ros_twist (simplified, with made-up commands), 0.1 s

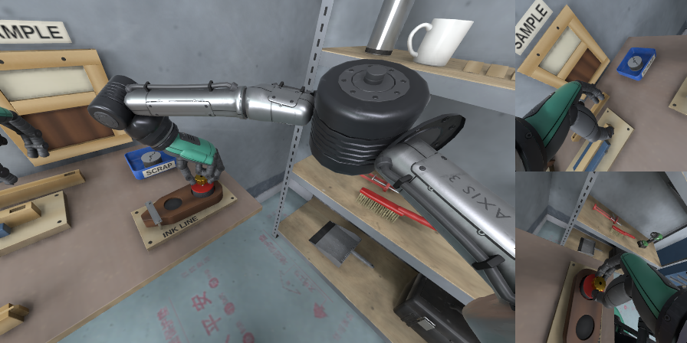R 571 2 79, 0 1 -100, 17 -99 -1, 23, tips 15 26 124, 24 65 125, 6 64 125, -10 43 56, -22 42 51. L 573 301 158, 0 0 -100, -100 1 0, 60, tips 15 -9 124, 23 -84 126, 6 -84 125, -10 -40 66, -21 -39 59. Base. Camera 214 -23 393, 73 -23 -64, -24 -97 7

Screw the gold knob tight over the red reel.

right_twist: {linear: {x: -0.002, y: -0.002, z: -0.010}, angular: {x: -0.06, y: 0.10, z: 0.35}}
right_gripper: {position: 0.022}
right_thumb: {thumb_x: 0.000, thumb_y: -0.060, thumb_z: 0.010}
right_index: {index_x: 0.001, index_y: 0.041, index_z: 0.000}
right_middle: {middle_x: 0.000, middle_y: 0.030, middle_z: 0.000}
right_ring: {ring_x: 0.000, ring_y: 0.000, ring_z: 0.000}
right_little: {little_x: 0.000, little_y: 0.000, little_z: 0.000}
left_twist: {linear: {x: 0.000, y: 0.000, z: 0.000}, angular: {x: 0.00, y: 0.00, z: 0.00}}
left_gripper: {position: 0.060}
left_thumb: {thumb_x: 0.000, thumb_y: 0.000, thumb_z: 0.000}
left_index: {index_x: 0.000, index_y: 0.000, index_z: 0.000}
left_middle: {middle_x: 0.000, middle_y: 0.000, middle_z: 0.000}
left_ring: {ring_x: 0.000, ring_y: 0.000, ring_z: 0.000}
left_little: {little_x: 0.000, little_y: 0.000, little_z: 0.000}
cmd_vel: {linear: {x: 0.000, y: 0.000}, angular: {z: 0.00}}
